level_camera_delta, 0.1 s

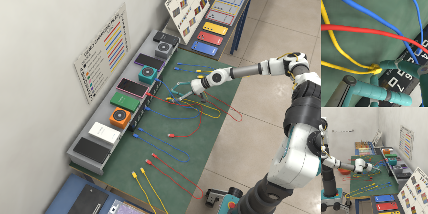R 43 1372 964, -81 59 -4, -59 -81 -3, 46, tips 0 53 154, 15 8 200, -15 8 200. Base. Camera 1385, -1 83 55, 100 1 0

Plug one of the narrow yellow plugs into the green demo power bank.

R502501502500497497501t500500500i500499500m499499500 B500500500
